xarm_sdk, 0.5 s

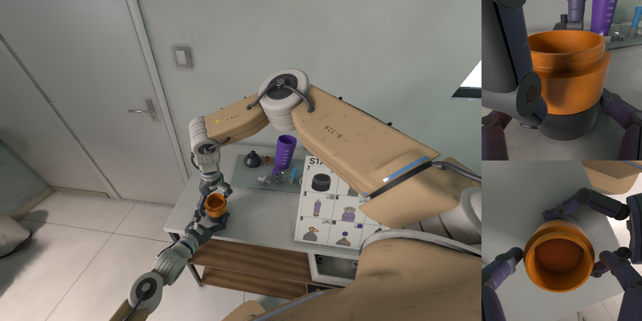R 449 -162 74, 0 0 -100, -26 97 0, 92, tips 0 -55 146, 0 54 147. L 451 -162 24, 53 -82 -24, -84 -54 0, 72, tips 0 47 146, 0 -42 147. Base. Head -33 39. Camera 93 -47 576, 65 -42 -63, -54 -84 0
right.set_servo_cartesian([448.6, -162.5, 73.9, 179.9, -0.1, -165.0])
right.set_gripper_position(622)
right.move_thumb(0.0, -54.7, 145.8)
right.move_index(0.0, 54.2, 146.9)
left.set_servo_cartesian([451.3, -162.3, 23.7, -180.0, -76.0, -57.2])
left.set_gripper_position(488)
left.move_thumb(0.0, 46.9, 145.7)
left.move_index(0.0, -42.2, 146.7)
base.move(0.0, 0.0, 0.0)
head.move(-32.5, 38.9)

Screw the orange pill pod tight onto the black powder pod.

right.set_servo_cartesian([447.1, -164.3, 73.8, 179.7, -0.1, -110.4])
right.set_gripper_position(625)
right.move_thumb(0.0, -54.6, 145.9)
right.move_index(0.0, 55.1, 146.1)
left.set_servo_cartesian([451.3, -162.5, 23.8, -180.0, -76.0, -57.2])
left.set_gripper_position(387)
left.move_thumb(0.0, 24.2, 142.9)
left.move_index(0.0, -7.3, 138.7)
